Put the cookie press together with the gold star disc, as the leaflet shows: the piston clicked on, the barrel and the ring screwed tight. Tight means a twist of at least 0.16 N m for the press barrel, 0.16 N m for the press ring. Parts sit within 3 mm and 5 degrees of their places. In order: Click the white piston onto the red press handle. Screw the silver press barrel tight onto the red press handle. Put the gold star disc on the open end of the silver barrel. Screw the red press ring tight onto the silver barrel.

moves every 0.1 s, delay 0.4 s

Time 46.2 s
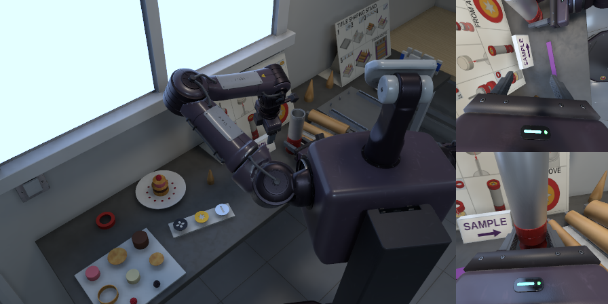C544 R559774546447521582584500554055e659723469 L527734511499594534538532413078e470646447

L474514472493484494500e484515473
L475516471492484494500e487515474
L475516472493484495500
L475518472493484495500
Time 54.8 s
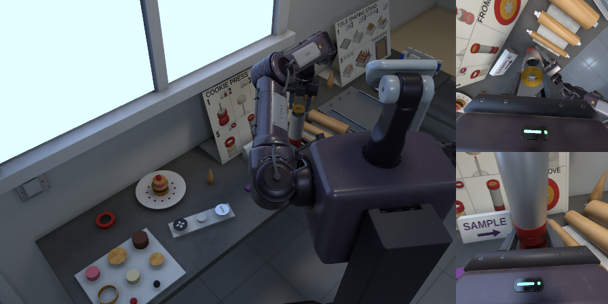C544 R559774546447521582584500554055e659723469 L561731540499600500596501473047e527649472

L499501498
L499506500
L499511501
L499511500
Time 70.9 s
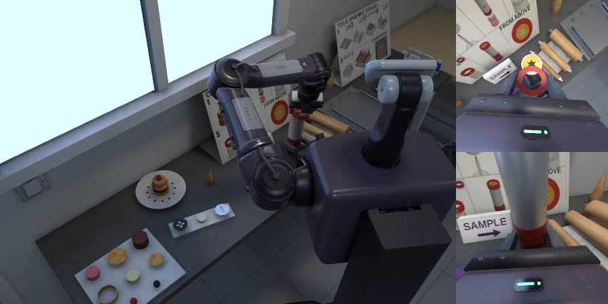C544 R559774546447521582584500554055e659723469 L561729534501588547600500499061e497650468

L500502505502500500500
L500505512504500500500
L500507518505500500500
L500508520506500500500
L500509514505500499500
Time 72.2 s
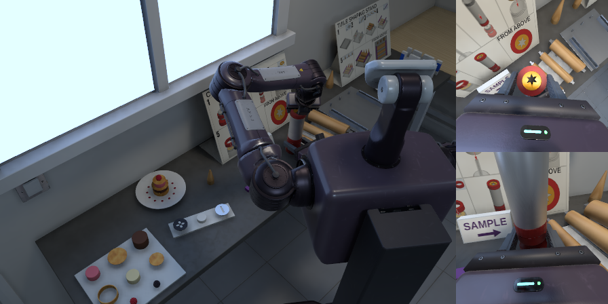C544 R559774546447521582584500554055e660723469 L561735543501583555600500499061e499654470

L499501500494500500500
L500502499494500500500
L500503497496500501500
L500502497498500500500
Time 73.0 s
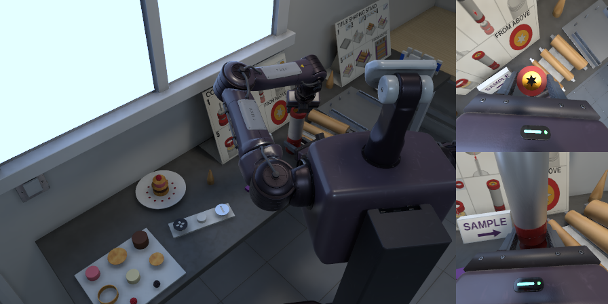C544 R559774546447521582584500554055e660723469 L561736544501588548600500499061e501654471

L499500498
L499499498499500500515
hold
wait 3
L500499499
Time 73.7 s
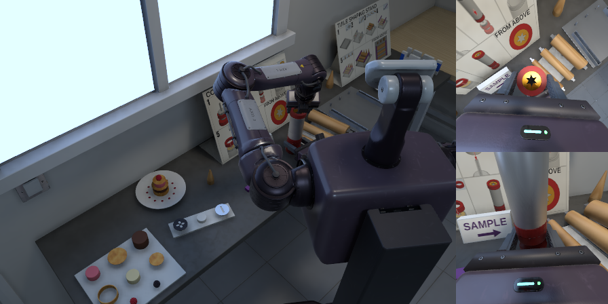C544 R559774546447521582584500554055e659723469 L561736544501588548600500499061e501654471

hold
L500500498498499500500
L500500498496497499500
L499501498494495498500
L499502498492494497500
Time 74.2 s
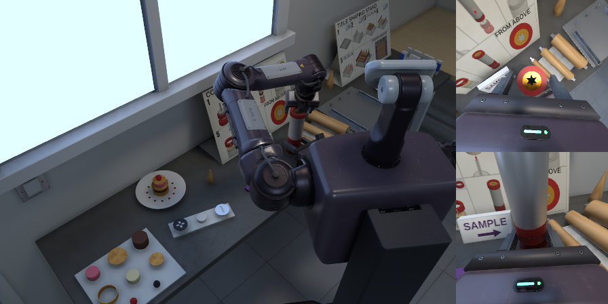C544 R559774546447521582584500554055e659723469 L561736544501588547600500499076e501654471

L500502497489492497500
L500502497488491497500
L500502496487491498500e523500504
L499502496487490498500e528498504
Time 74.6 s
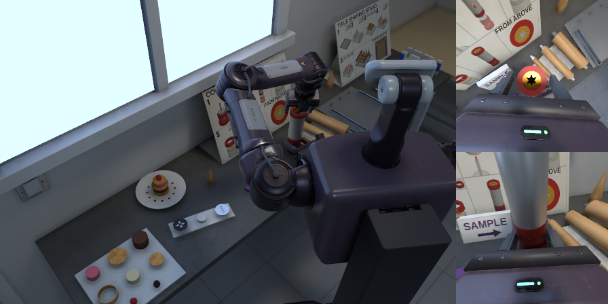C544 R559774546447521582584500554055e659723469 L561737544500591542600498503076e503655472

L500501497487490498500e530499503
L499501497488491499500
L499501497490492500500e532503502
L499501496491493500500
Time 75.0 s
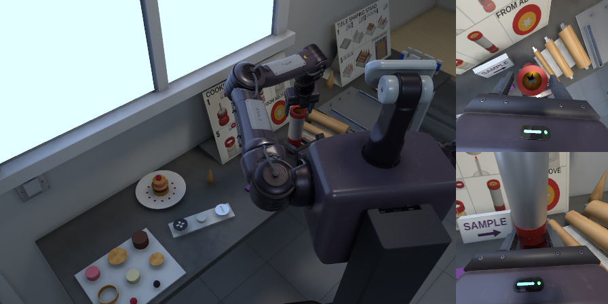C544 R559774546447521582584500554055e659723469 L561738543500597525599496517076e510656473

L500499497494495500500
L500500497496493500500
L498500498498477500500e511503499
L498500497500459500500e505499499
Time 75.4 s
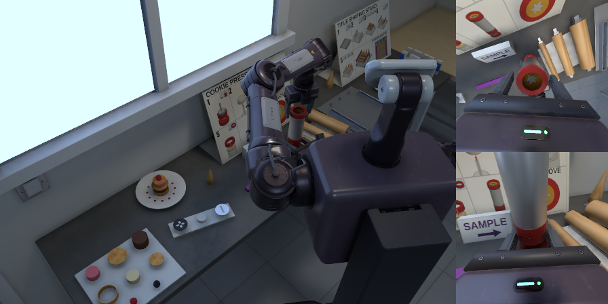C544 R559774546447521582584500554055e659723469 L561739542500600507595498531076e522656475

L498499497500451500500e503502500
L499499498500449500500e503504500
L499500498500449500500e503503500
L499500497500449500500e503503500
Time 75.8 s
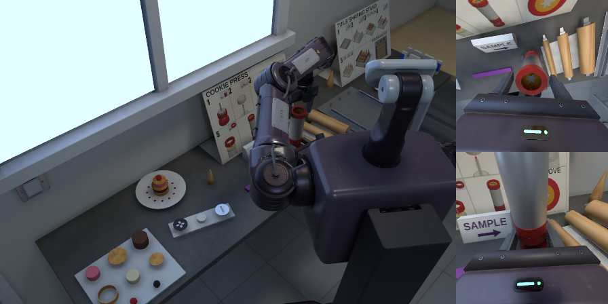C544 R559774546447521582584500554055e659723469 L561739542500600500587500549076e529657475

L498499498500449500500e503503500
L499499498500450500500e504503500
L499499497500450500500e504504501
L499500497500449500500e505504501
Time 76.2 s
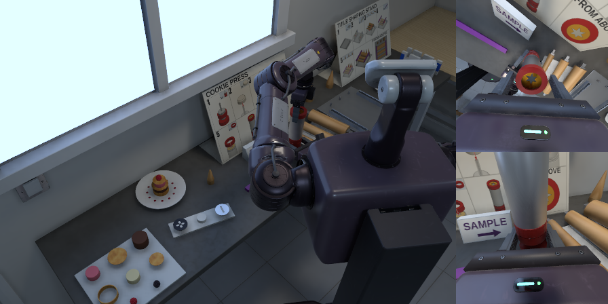C544 R559774546447521582584500554055e659723469 L561739542500600500528500596076e529657475

L499500498500449500500e504503500
L499499498500449500500e504504500
L499499497500449500500e503503500
L499500497500449500500e503503500
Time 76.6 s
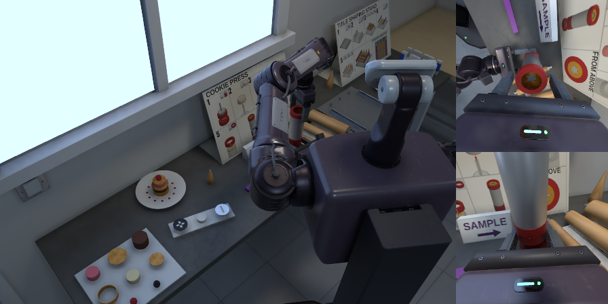C544 R559774546447521582584500554055e659723469 L561739542500600500444500583076e528657475

L499499498500449500500
L499499498500453500500
L499500497500471500500
L498500497
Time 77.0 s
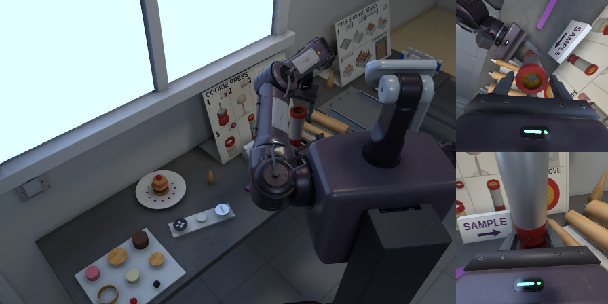C544 R559774546447521582584500554055e659723469 L561739542500600500404500529076e529657475

hold
L499500497500500500481
hold
hold
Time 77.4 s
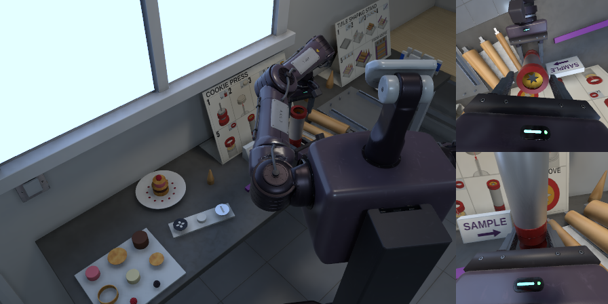C544 R559774546447521582584500554055e659723469 L561739543500600500406500466076e529660475

hold
hold
hold
hold
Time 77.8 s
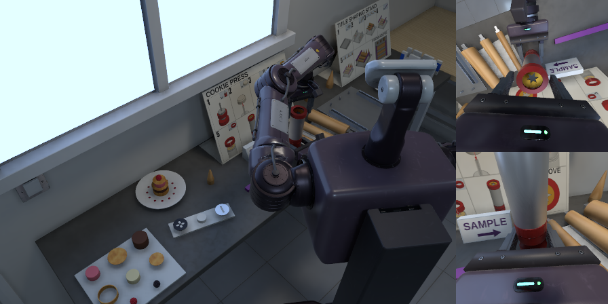C544 R559774546447521582584500554055e659723469 L561739542500600500407499464076e529660475

hold
L499499497500504499500
L499499497500523499500e502496499
L499500497500543500500
L499500497500551500500
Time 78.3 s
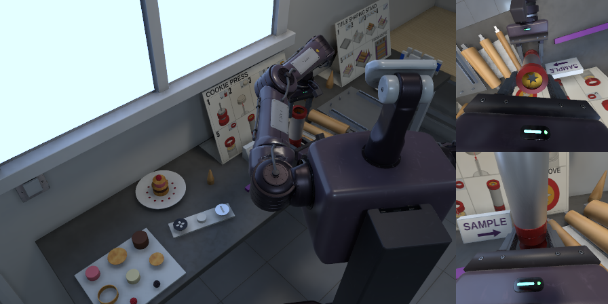C544 R559774546447521582584500554055e659723469 L561739542499600500406499465061e529660475

L499500497500552500500
L498500497500552500500
L498500497500553500500
L498500498500553500500e505496498
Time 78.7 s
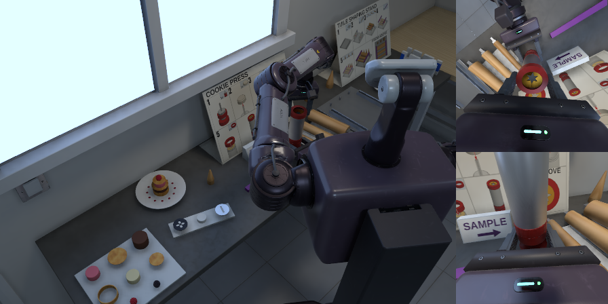C544 R559774546447521582584500554055e659723469 L561739542500600500400500499061e529657475

L498500498500552500500e505502500
L499500498500552500500e504505501
L498500498500553500500e503504501
L498500498500553501500e504505501
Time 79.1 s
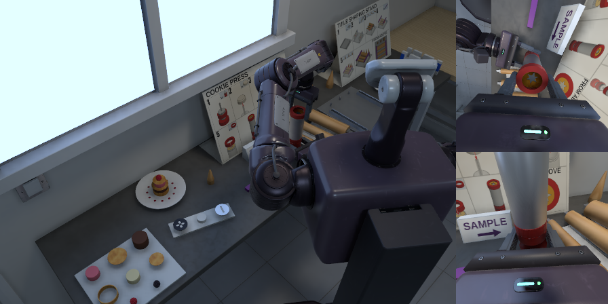C544 R559774546447521582584500554055e659723469 L561739542500600500430500571061e529653473

L498500498500553501500e504505501
L498500498500553500500e504504501
L498500498500553500500e504504501
L498500498500553500500e504504501
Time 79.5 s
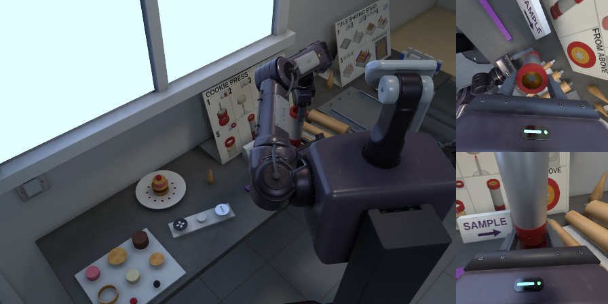C544 R559774546447521582584500554055e660723469 L561739542500600500503500600061e529652473

L498500499500552500500e505504501
L499500499500552501500e505504500
L499500498501553501500e505503501
L499500498501553500500e504502501
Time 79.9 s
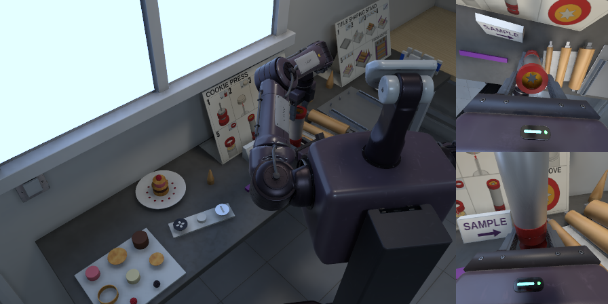C544 R559774546447521582584500554055e660723469 L561739542500600500575500566061e529652473

L498500499500553500500e505504501
L499500499500553501500e505504500
L499500498501553501500e505504501
L499500498501553501500e504505501
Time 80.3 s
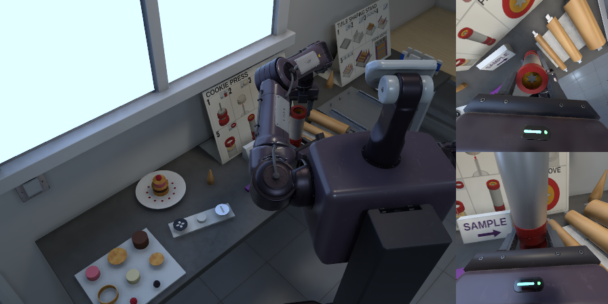C544 R559774546447521582584501554055e659723469 L561740542500600500598500481061e528652473

L499500499500553500500e505505501
L499500499500553500500e505504501
L500500498501553501500
L500500498501553500500e505496498
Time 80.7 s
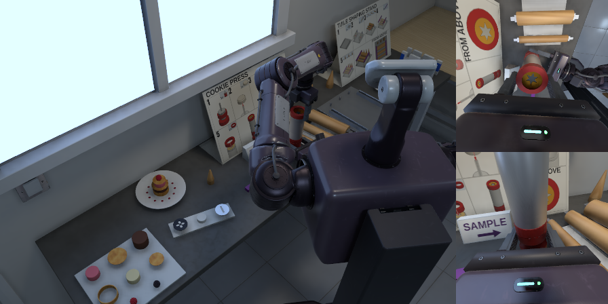C544 R559774546447521582584501554055e659723469 L561740542500600500562500422061e528652473

L500500498501549500500
L500500498501530500500
L499500498500510500500
hold
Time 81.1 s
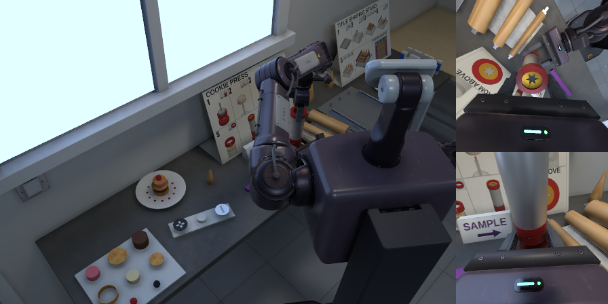C544 R559774546447521582584500554055e659723469 L561740542500600500486500401061e529652473

hold
L500499498501500500514
L500499498501500500511
hold
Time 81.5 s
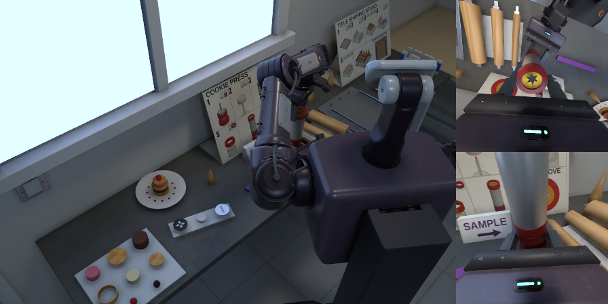C544 R559774546447520582584500554055e659723469 L561740542500600500442500418061e530649472

hold
hold
hold
L498499498500496500500
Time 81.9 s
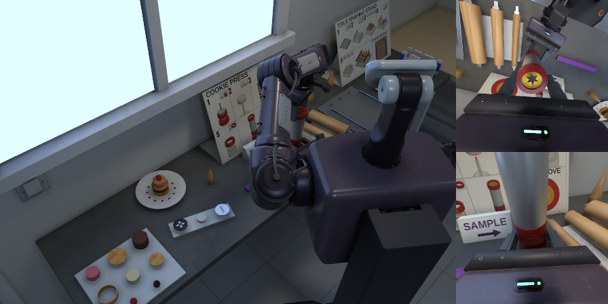C544 R559774546447520582584500554055e659723469 L561740542500600500442500419061e530649472

L498500498500478500500
L499500498500459499500
L499500498500451499500
L499499498500449500500
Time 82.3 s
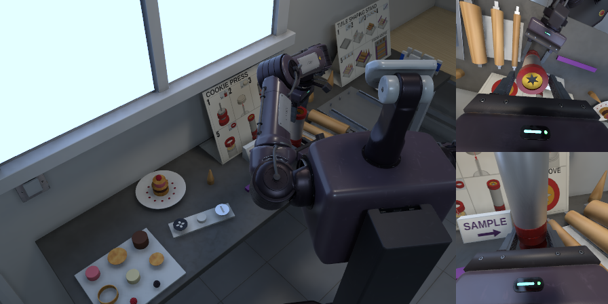C544 R559774546447521582584500554055e660723469 L561740542500600500443500418072e530649472

L499499498500449500500
L499500498500449500500
L498500498500449500500
L499500497500449500500e504506501
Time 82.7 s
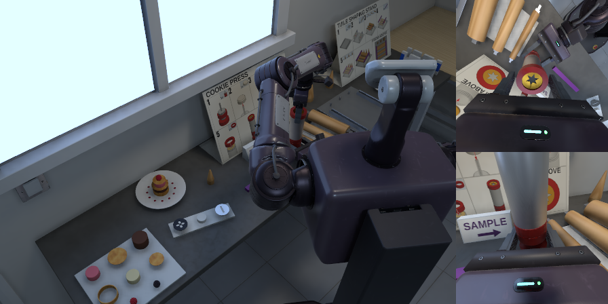C544 R559774546447521582584500554055e660723469 L561740542500600500491500400072e528653473

L499499497500449500500e506501500
L499499497500449500500e505501500
L499499498500449500500e504502500
L498499498500449500500e504503500
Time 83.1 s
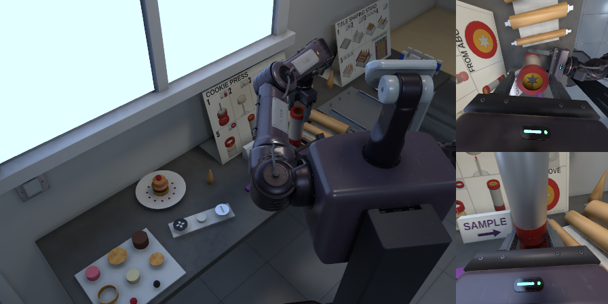C544 R559774546447521582584500554055e660723469 L561740542500600500564500423072e528658475

L499500498500449500500e504503500
L499500498500448500500
L499499497500448500500e504505501
L499500497500449500500e504502500
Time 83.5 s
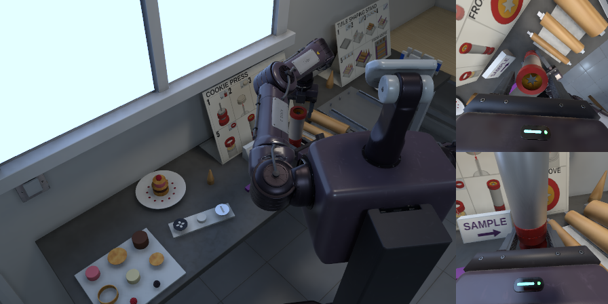C544 R559774546447521582584500554055e659723469 L561740542500600500600500491072e528657475

L498499497500449500500e504501500
L499499497500449500500e503503500
L499499498500449500500e505503500
L499500498500449500500e504503500
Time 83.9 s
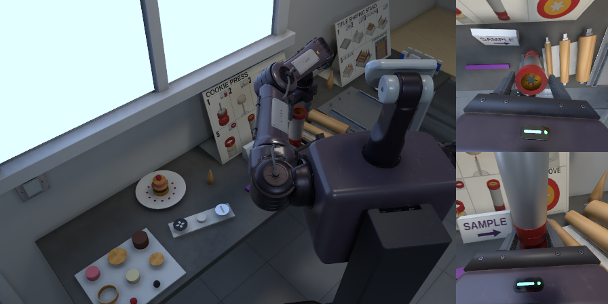C544 R559774546447521582584500554055e659723469 L561740542500600500576500565072e528658475

L499500497500449500500e503503500
L499500497500449500500e503502500
L499499498500449500500e504503500
L499499498500449500500e504503500
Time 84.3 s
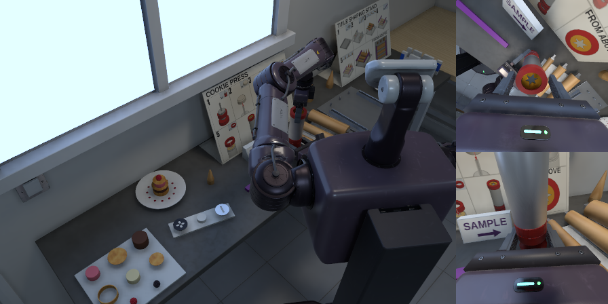C544 R559774546447521582584500554055e659723469 L561740542500600500508500600072e528657475

L499500497500448500500e505505501
L498499497500448500500e504504501
L499499497500449500500e503503500
L499499498500453500500
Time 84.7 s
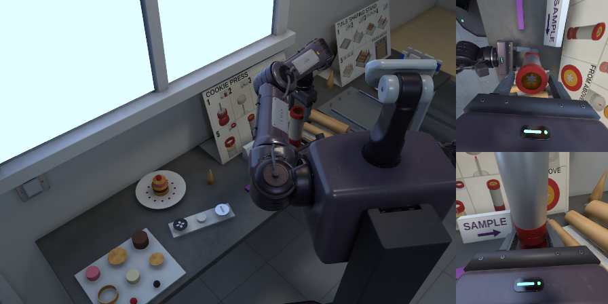C544 R559774546447521582584500554055e659723469 L561740542500600500435500576072e528657475

L499500498500471500500
L499501497500490500500
hold
L498499497500500500484
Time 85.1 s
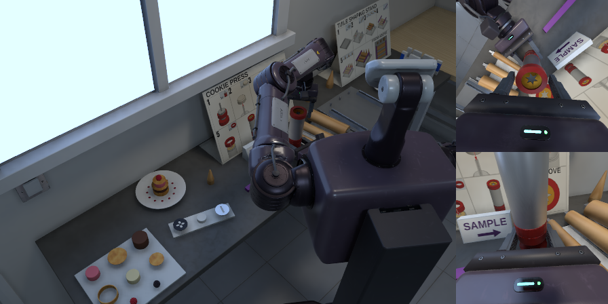C544 R559774546447521582584500554055e659723469 L561740542500600500400500498072e529658475

hold
hold
hold
hold
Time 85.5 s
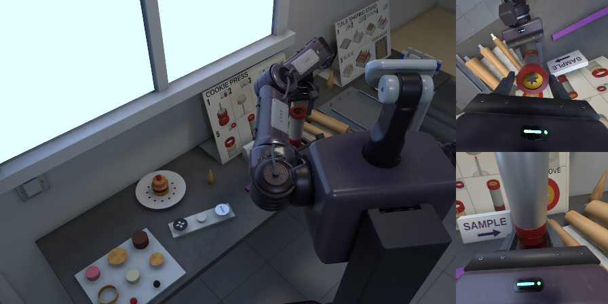C544 R559774546447521582584500554055e659723469 L561740542500600500402500481072e529659475

hold
L499499497500504499500
L499499497500523499500
L499500497500543500500e503491497
L499500497500551500500
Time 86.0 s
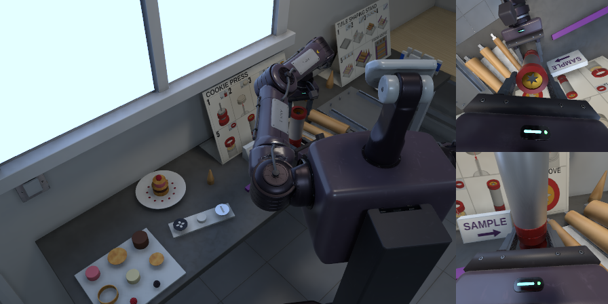C544 R559774546447521582584500554055e659723469 L561740542500600500402499481061e529659475

L499500497500552500500
L499500498500552500500
L499500498500553500500e504500499
L498500498500553500500e503505501
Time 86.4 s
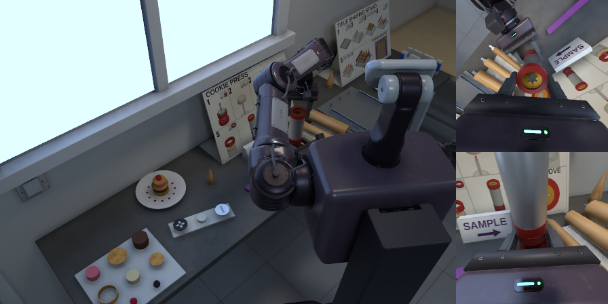C544 R559774546447521582584500554055e659723469 L561740542500600500401500515061e528656475

L498500498500552500500e503504501
L498500498500552500500e503504501
R500499499 L498500498500553500500e504504501
L498500498500553501500e505505501
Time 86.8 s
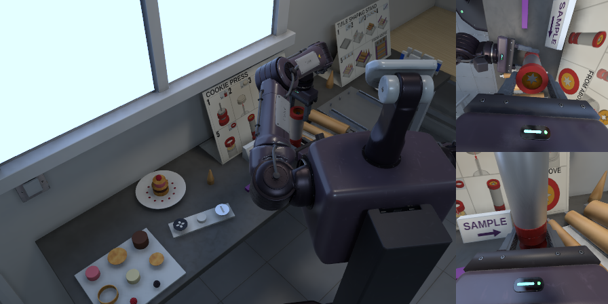C544 R559774546447521582584500554055e660723469 L561740542500600500452500588061e529653473

L498500498500553501500e504503500
L498500498500553500500e504504501
L498500498500553500500e504504501
L498500498500552501500e506505501
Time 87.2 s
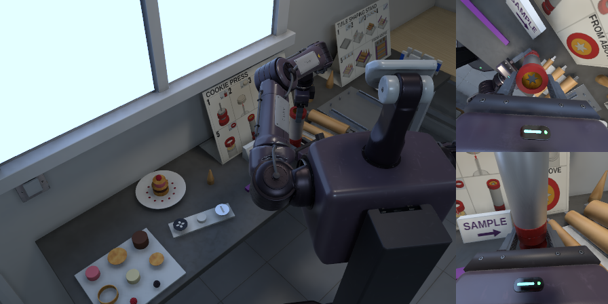C544 R559774546447521582584500554055e660723469 L561740542501600500520500598061e529653473

L498500498500553501500e505503500
L498500499500553501500e504504500
L498500499501553501500e504504501
L499500499501553501500e505505501
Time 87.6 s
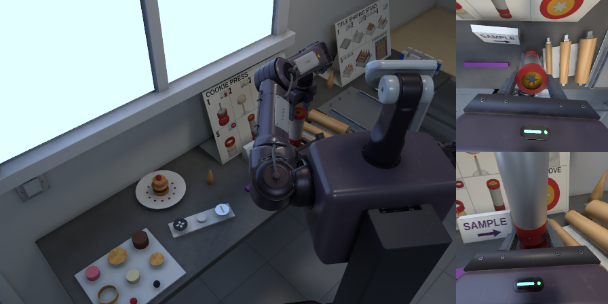C544 R559774546447522582584500554055e660723469 L561740542501600500585500553061e528653473

L499500498500553501500
L499500498500553501500e505502500
L499500498501553500500e503505502
L499500499501552500500e503504501
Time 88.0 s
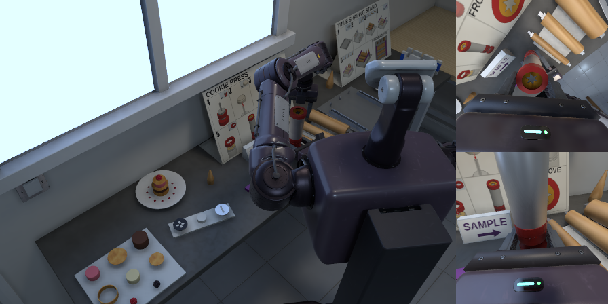C544 R559774546447521582584500554055e660723469 L561740542501600500593499465061e528653473

L499500499501553500500e505504501
L499500498501553500500e504503501
L500500498501553500500
L500500498501553500500
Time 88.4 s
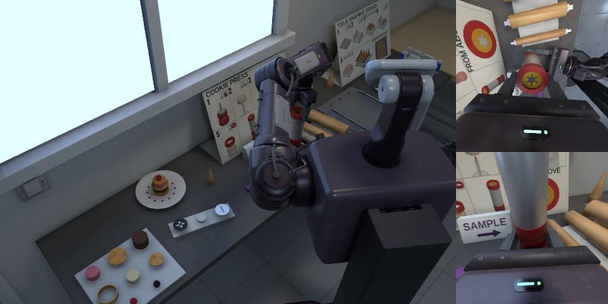C544 R559774546447521582584500554055e659723469 L561740542500600500548499412061e528653473

L500500498501549500500
L499500498500530500500
L499500498500510500500
hold
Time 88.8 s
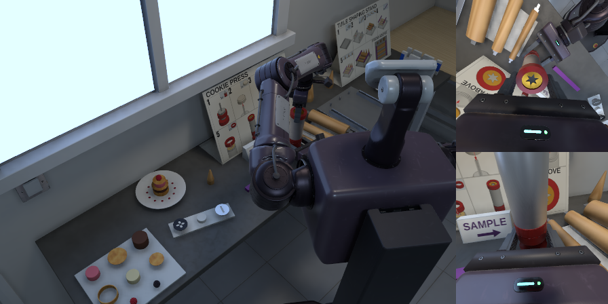C544 R559774546447521582584500554055e660723469 L561740542500600500469500405061e529652473

hold
L499499498500500500514
L499499498500500500511
hold
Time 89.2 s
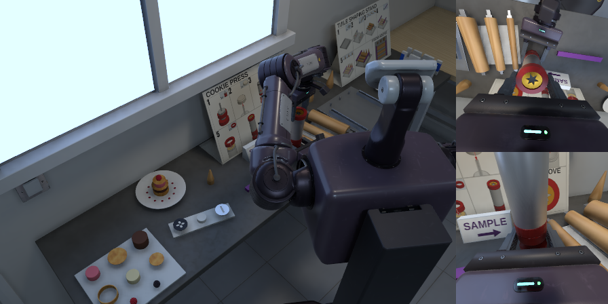C544 R559774546447520582584500554055e659723469 L561741542500600500429500430061e530648472

hold
hold
hold
L499500499501488500500
L499500499501467500500
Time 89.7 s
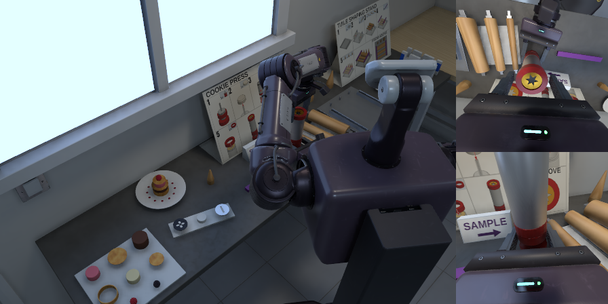C544 R559774546447521582584500554055e660723469 L561741542500600499429499430075e530648472

L499499498500453499500
L499499498500449500500
L499500498500448500500
L500500498500448500500
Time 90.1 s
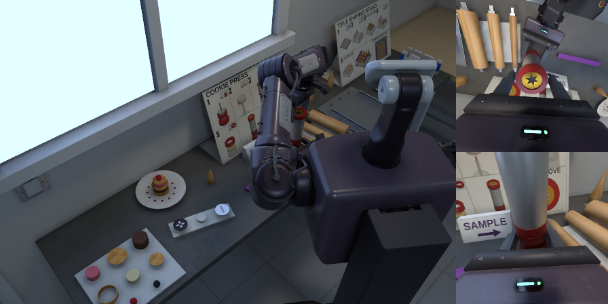C544 R559774546447521582584500554055e660723469 L561741542500600500440500420072e530649472

L499499498500449500500
L499499497500449500500
L499499497500448500500e503509502
L499500497500448500500e504505501
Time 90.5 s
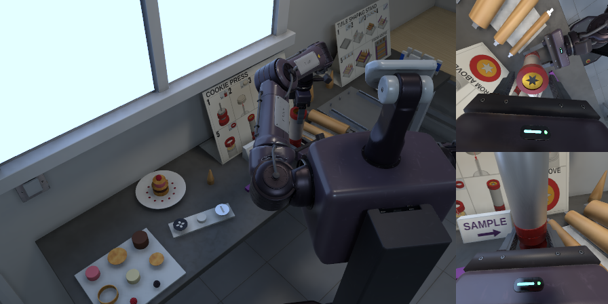C544 R559774546447521582584500554055e660723469 L561741542500600500514500401072e529654474

L499500497500449500500e503502500
L499500498501449500500e503502500
L499499498501448500500e504504501
L499499497500448500500e504503500
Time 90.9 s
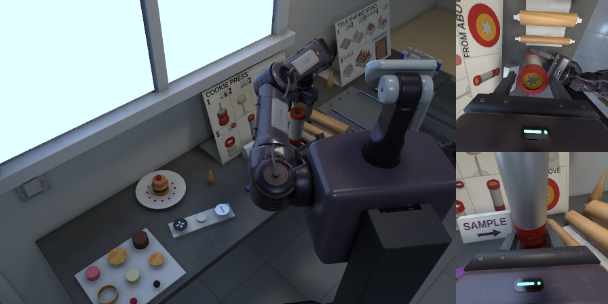C544 R559774546447521582584500554055e660723469 L561740542500600500581500441072e528658475

L499499498500448500500e506503500
L499499498500449500500e506503500
L499500497500449499500e502501500
L499500497500448500500e503503500
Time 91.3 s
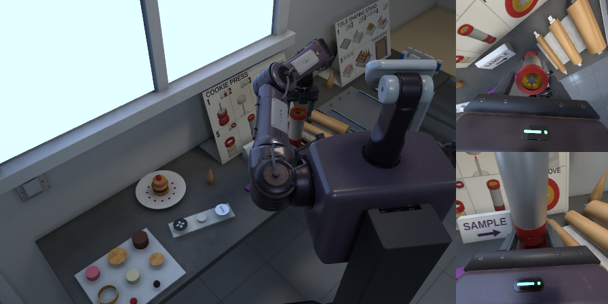C544 R559774546447521582584500554055e660723469 L561741542500600500596500526072e528658475

L498499498500448500500e506505501
L499499497500448500500e504502500
L499500497500448500500e503502500
L499499498500449500500e503504500
